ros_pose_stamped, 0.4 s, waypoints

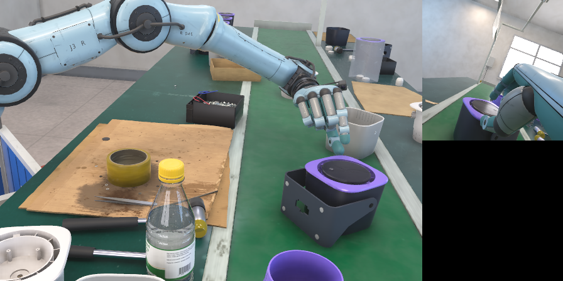R 603 689 129, 70 -29 -66, 47 -52 72, 22, tips 18 28 148, 18 84 149, 7 52 88, -12 48 78, -25 47 70. Camera 1038 7 448, -71 58 -40, 62 79 5
pose: {position: {x: 0.6031, y: 0.6892, z: 0.1288}, orientation: {x: 0.825, y: 0.386, z: 0.280, w: 0.304}}
gripper: {position: 0.0223}
thumb: {thumb_x: 0.0181, thumb_y: 0.0278, thumb_z: 0.1481}
index: {index_x: 0.0180, index_y: 0.0838, index_z: 0.1495}
middle: {middle_x: 0.0072, middle_y: 0.0520, middle_z: 0.0879}
ring: {ring_x: -0.0115, ring_y: 0.0481, ring_z: 0.0784}
little: {little_x: -0.0252, little_y: 0.0467, little_z: 0.0704}

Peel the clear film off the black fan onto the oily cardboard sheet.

pose: {position: {x: 0.6029, y: 0.6863, z: 0.1201}, orientation: {x: 0.884, y: 0.373, z: 0.231, w: 0.159}}
gripper: {position: 0.0207}
thumb: {thumb_x: 0.0179, thumb_y: 0.0280, thumb_z: 0.1483}
index: {index_x: 0.0183, index_y: 0.0825, index_z: 0.1491}
middle: {middle_x: 0.0072, middle_y: 0.0520, middle_z: 0.0887}
ring: {ring_x: -0.0120, ring_y: 0.0481, ring_z: 0.0784}
little: {little_x: -0.0252, little_y: 0.0467, little_z: 0.0711}
